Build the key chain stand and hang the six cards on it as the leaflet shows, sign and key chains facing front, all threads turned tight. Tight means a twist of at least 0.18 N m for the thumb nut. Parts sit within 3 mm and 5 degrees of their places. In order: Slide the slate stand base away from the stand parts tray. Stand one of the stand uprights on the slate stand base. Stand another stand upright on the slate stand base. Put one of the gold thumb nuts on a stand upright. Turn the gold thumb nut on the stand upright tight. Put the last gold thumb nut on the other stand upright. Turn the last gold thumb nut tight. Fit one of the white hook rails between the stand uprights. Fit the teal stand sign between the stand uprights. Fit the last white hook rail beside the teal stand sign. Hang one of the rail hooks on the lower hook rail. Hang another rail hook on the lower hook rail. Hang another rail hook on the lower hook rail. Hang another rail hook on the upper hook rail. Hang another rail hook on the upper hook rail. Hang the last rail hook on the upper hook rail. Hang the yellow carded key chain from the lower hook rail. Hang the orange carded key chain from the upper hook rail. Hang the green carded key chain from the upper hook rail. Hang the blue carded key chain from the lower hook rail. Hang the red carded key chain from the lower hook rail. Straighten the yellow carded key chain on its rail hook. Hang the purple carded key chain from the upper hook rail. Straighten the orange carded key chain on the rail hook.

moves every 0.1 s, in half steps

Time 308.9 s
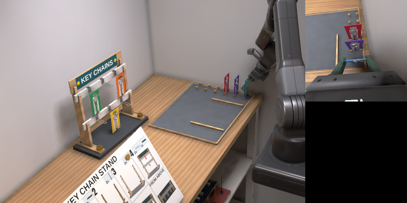C530 R591757711452583529552500585063e609626647

R500498497502500499460
R499498498500500500460
R499498498500500500460
R499500498500500500490
R500500497500500500490
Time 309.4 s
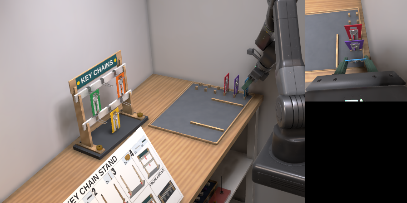C530 R590757711452583529552500586051e609626647

R502498499500500500490
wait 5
R499500498
R498500494
hold
hold
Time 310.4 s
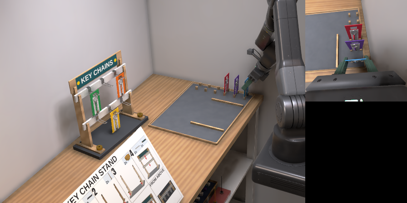C530 R590757710452583529552500586051e609626647

hold
R499492498
R498482497
R498464497
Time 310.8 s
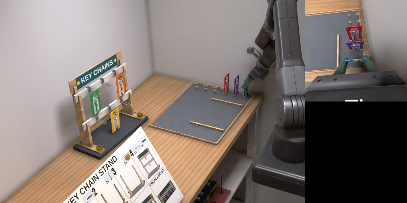C530 R590754710453583529552500586051e609625646

R493452495
R474452483499500498500
R447460468498500497500
R420472453497500492500
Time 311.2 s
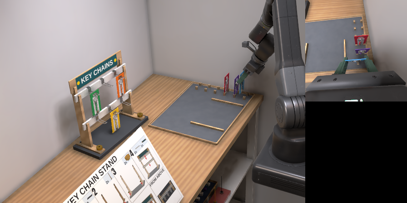C530 R585746707454584528552500585051e605619637

R401482443495500491500
R392488437494500492500
R392490437494502492500
R392492440494502492500
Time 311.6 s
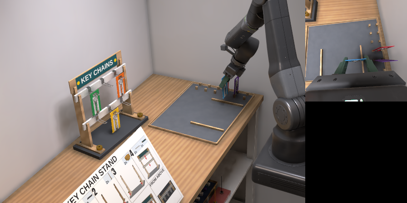C530 R560743693460589524553500585051e593615626

R389494442494500492500
R388500445495500494500
R388504448495502494500
R386508449495502494500
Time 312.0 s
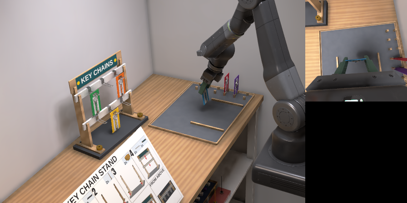C530 R539743683465591522553500585051e580615619

R385510451495500494500
R386512452496500495500
R386510452496502495500
R385510453499502498500
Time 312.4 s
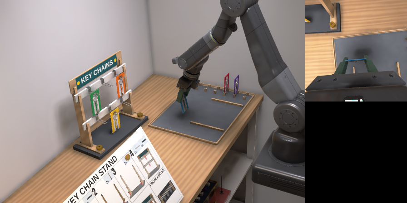C530 R514746674470594519554500584051e566619615

R385508453501502504500
R384508456506502511500
R383506457508504514500
R381508456511504517500
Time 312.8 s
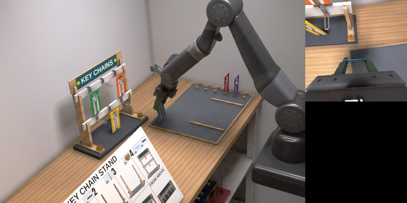C530 R489748664466591523555499583051e553624610

R384506459512504519500
R391504468509502518500
R404502481507502515500
R432502500505500509500
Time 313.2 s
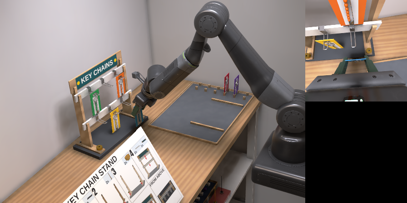C530 R464749657457585530557500582051e542631605

R460500514502500506500
R484498515
hold
hold
R503498500
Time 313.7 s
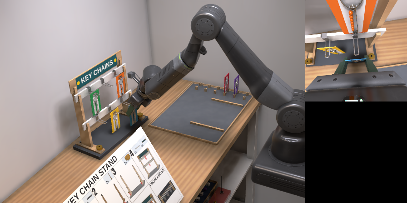C530 R460749659455584531557500582051e539634606

hold
hold
R503498500
R504498502
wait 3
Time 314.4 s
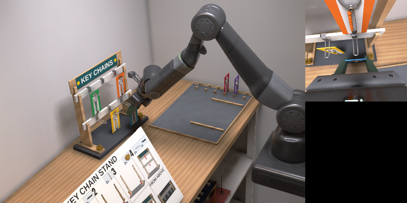C530 R460749659455584531557500582051e539634606

R498498504
R493498508499500498500
R490498513
R486498514
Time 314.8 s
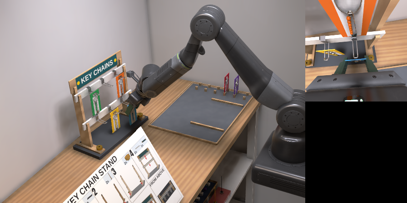C530 R459749661456585530557500582051e539635607

R483498514
R480498513
R480500513
R484502512
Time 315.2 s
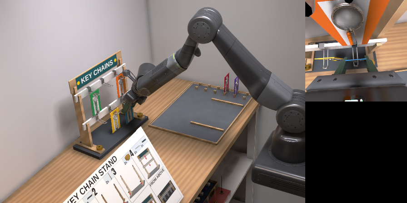C530 R454750664456585530557500582051e536637608

R489502509
R494502505
hold
R500500500
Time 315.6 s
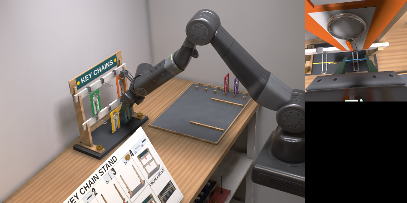C530 R452750666456584530557500582051e535639609

hold
hold
R502500499500500500512
hold
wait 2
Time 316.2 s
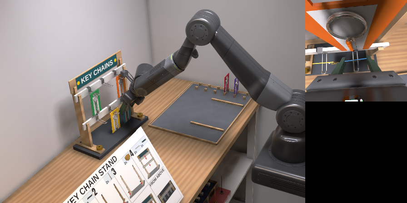C530 R452750665456585530557500582063e535639609

hold
hold
R503496500500500500460
R501498502500500500460
R501498502500500500460
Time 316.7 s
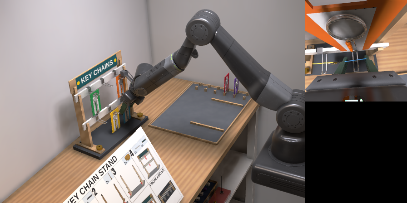C530 R452750666456585530557500582051e535639609

R502498499500500500460
R502498499500500500490
R502498499500500500490
R502498499500500500490
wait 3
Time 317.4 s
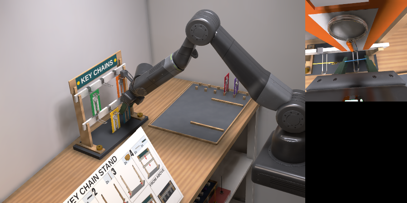C530 R452750666456585530557500582051e535639609

hold
R503498500500502500500
hold
R503498498499504498500
R503498498498506497500
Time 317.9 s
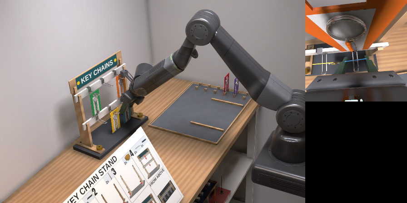C530 R452750666457585531558500582051e535639609

R503498498495506497500
R503498498495506497500
hold
R502500499
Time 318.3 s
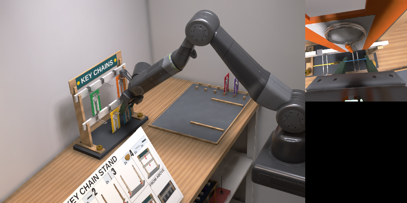C530 R453750665460587530562501579051e535639609

hold
R503500500
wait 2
R503498500500500500512
hold
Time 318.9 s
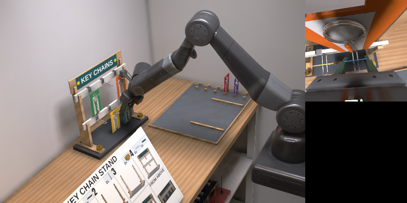C530 R453750665460587530562501579051e534639609

hold
hold
hold
hold
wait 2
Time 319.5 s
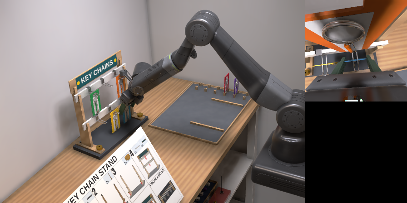C530 R453750665460587530562501579063e534639609

R509498493
R523498484
R544496478
R565496479499500498500
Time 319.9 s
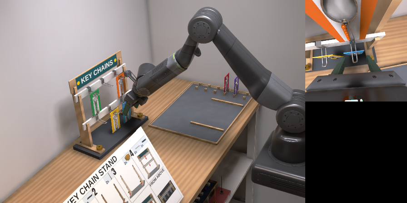C530 R457750662460587530562501579063e537636607

R588490499497500492500
R609484522493498488500
R621482537490498487500
R626480544490498487500
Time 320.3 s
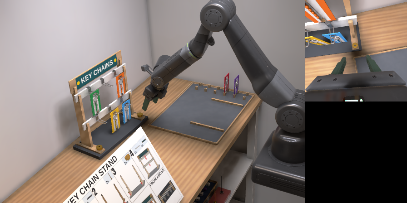C530 R479748666466590526561501579063e548628610

R627480545490498485500
R627482545489498483500
R629484544489498483500
R630486543489498483500
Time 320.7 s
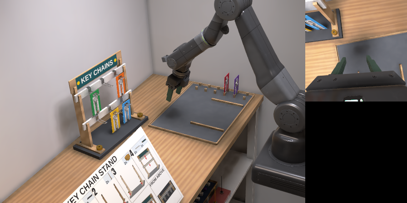C530 R505744675475595518560500580063e561621615

R631488540489498483500
R631488540489498483500
R629490541490498485500
R626492544491498489500
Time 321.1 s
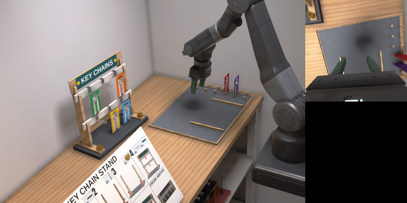C530 R532742684485598511558500581063e572618620

R620498553498496497500
R612504565505496506500
R600510579512494519500
R589516588519494528500
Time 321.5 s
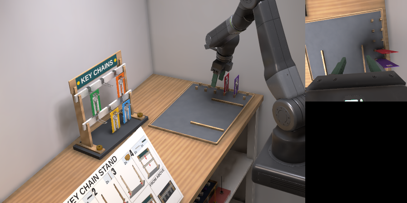C530 R558743700477596514555501584063e583618628

R586518593524494534500
R580518592524494534500
R561522581521496530500
R537524560514496522500
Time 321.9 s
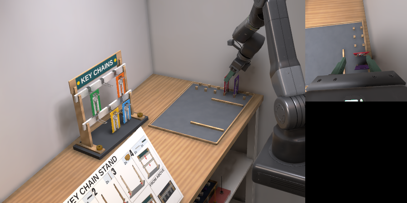C530 R573748718455585527552501585063e597623642

R516514530509498511500
hold
hold
hold
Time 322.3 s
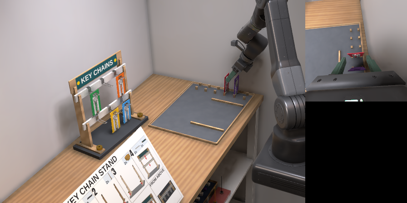C530 R574749721452583528552500586063e599626646

hold
hold
R499500496
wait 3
R494506499
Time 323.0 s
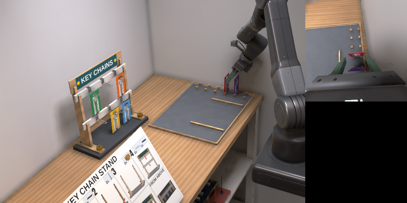C530 R574750720452583528552500586063e599626646

R488514504501500502500
R482524509
R480530510
R483524508
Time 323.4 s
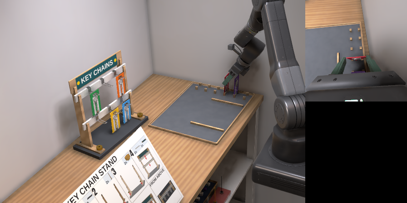C530 R570755722452583529552500586063e597629650

R490514503
R496506501
hold
R500498497
R500498497500500500460
R500498497500500500460
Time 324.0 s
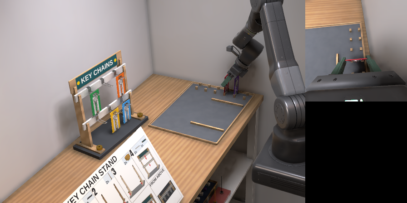C530 R569757723452583529552500586063e596631652

R500498497500500500460
hold
R500498497500500500460
R500498497500500500490
R502498499500500500490
R502498499500500500490
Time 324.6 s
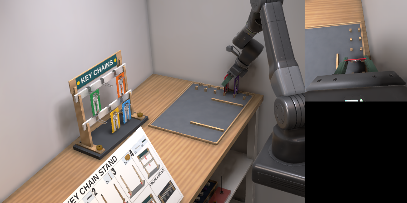C530 R569757723452583528551501586051e596631652

hold
R500498497
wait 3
R500490497
R500480497
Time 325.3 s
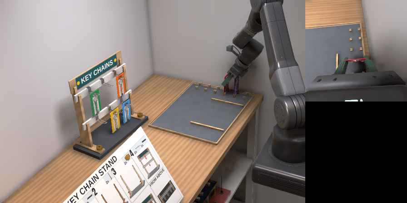C530 R569756723452583528551501586051e596631651

R499462496
R493450491
R471454472499500496500
R445470452497500492500
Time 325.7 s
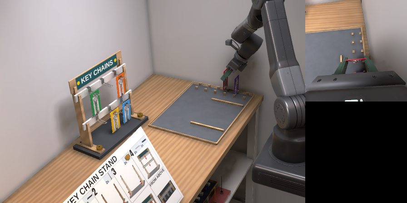C530 R568749722452583528552501586051e595626645

R418486432495500491500
R406498419493502491500
R401502413491502489500
R399502414493500488500
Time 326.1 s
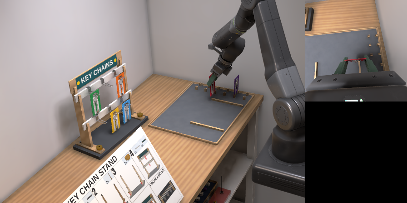C530 R547747705460588524553501585051e584621634

R399504414493500488500
R401504413491502489500
R401502413491502489500
R401502413493502491500
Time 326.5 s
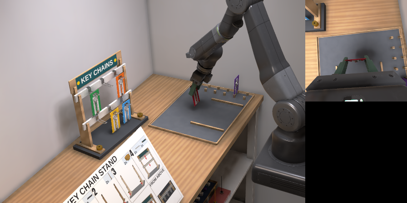C530 R529748690467592520553500585051e571620624

R399502414494502492500
R399500414496502495500
R398500415
R398502415501502504500
